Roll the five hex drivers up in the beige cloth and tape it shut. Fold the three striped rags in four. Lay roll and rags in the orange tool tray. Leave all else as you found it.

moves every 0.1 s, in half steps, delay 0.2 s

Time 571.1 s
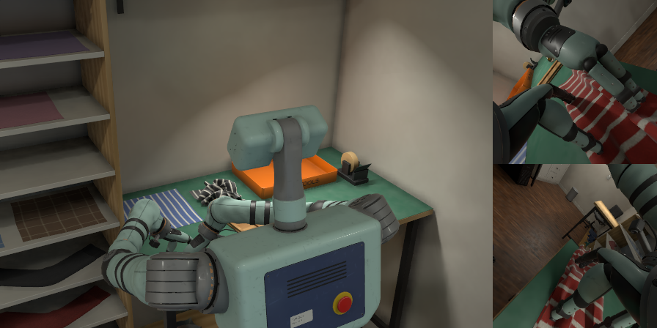C526 R469752580498600500413498451080t511490603i518589604m503590605e560704582 L457752596502600501411502455081t516510603i517413605m505411605e434701516

R503504492500498500500m502499500 L497502505t496498500
Rm502498500 L497502505500502503500t496497499m498502500
R503504495 L496502502500502503500
Rt503503501 L497502500500502500500t498496500
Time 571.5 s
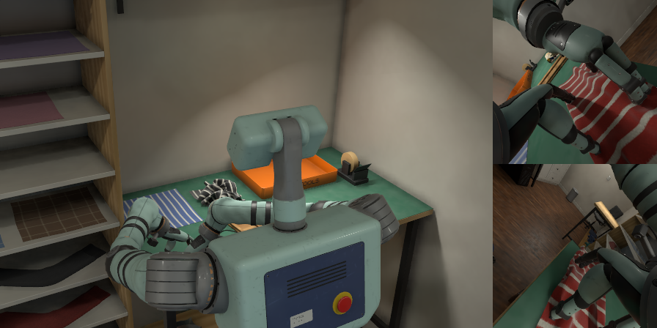C526 R469752579498600500413498451080t513490603i518589604m503590605e560704582 L457752597502600501410502457081t512508603i517413605m504410605e435700518

Rt504504501 L498502499m498503501
Rt504505501 L498502499499500502500
L500502497t499498501
Rm501497501
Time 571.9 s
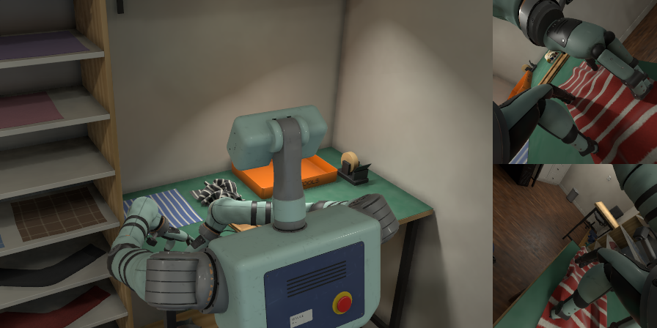C526 R469752579498600500413498450080t513491603i518589604m503589605e561704582 L456752598502600501409502458081t512507603i517413605m503410605e436699518

Lm500503501
Lt500498500
Ri501499500
Rm502497501
Lt500499501m500503501
hold
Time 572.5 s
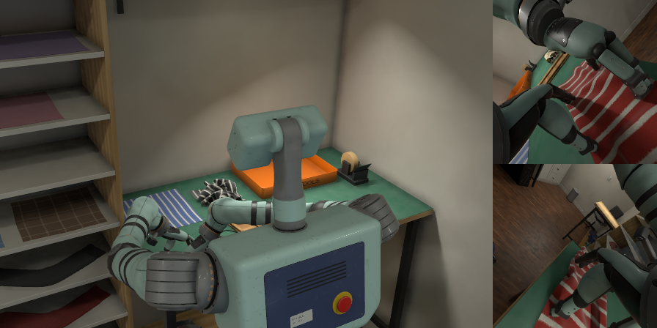C526 R469752579498600500413498450080t514492603i518588604m503589605e561704582 L456752598502600501409502458081t512506603i517413605m503411605e436699518

Rt502503501 Lt501499500
Ri499500500m501497500 Lm501503501
Rm501496500
Lm501504500
